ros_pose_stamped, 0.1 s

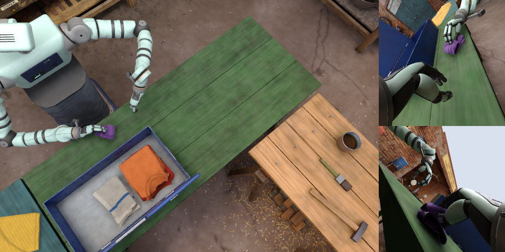R 484 43 32, 51 66 -55, 33 44 83, 6, tips 13 31 103, 17 49 105, 4 50 104. L 493 250 72, 0 0 -100, -51 86 0, 24, tips 13 -21 104, 18 -58 106, 3 -58 105. Base. Camera 1084 81 1470, -23 21 -95, 63 77 2
right_pose: {position: {x: 0.4845, y: 0.0428, z: 0.0319}, orientation: {x: 0.282, y: 0.835, z: 0.448, w: 0.152}}
right_gripper: {position: 0.0057}
right_thumb: {thumb_x: 0.0131, thumb_y: 0.0312, thumb_z: 0.1033}
right_index: {index_x: 0.0174, index_y: 0.0490, index_z: 0.1046}
right_middle: {middle_x: 0.0039, middle_y: 0.0501, middle_z: 0.1044}
left_pose: {position: {x: 0.4929, y: 0.2495, z: 0.0722}, orientation: {x: -0.263, y: 0.965, z: -0.002, w: 0.002}}
left_gripper: {position: 0.0242}
left_thumb: {thumb_x: 0.0126, thumb_y: -0.0211, thumb_z: 0.1042}
left_index: {index_x: 0.0182, index_y: -0.0577, index_z: 0.1058}
left_middle: {middle_x: 0.0035, middle_y: -0.0581, middle_z: 0.1050}
base: {forward: 0.0000, left: 0.0000, turn_left: 0.000}

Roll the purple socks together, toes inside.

right_pose: {position: {x: 0.4853, y: 0.0434, z: 0.0323}, orientation: {x: 0.282, y: 0.835, z: 0.448, w: 0.152}}
right_gripper: {position: 0.0000}
right_thumb: {thumb_x: 0.0141, thumb_y: 0.0379, thumb_z: 0.1006}
right_index: {index_x: 0.0171, index_y: 0.0433, index_z: 0.1026}
right_middle: {middle_x: 0.0040, middle_y: 0.0477, middle_z: 0.1034}
left_pose: {position: {x: 0.4928, y: 0.2496, z: 0.0722}, orientation: {x: -0.263, y: 0.965, z: -0.002, w: 0.002}}
left_gripper: {position: 0.0240}
left_thumb: {thumb_x: 0.0125, thumb_y: -0.0209, thumb_z: 0.1042}
left_index: {index_x: 0.0181, index_y: -0.0576, index_z: 0.1057}
left_middle: {middle_x: 0.0035, middle_y: -0.0582, middle_z: 0.1053}
base: {forward: 0.0000, left: 0.0001, turn_left: 0.000}
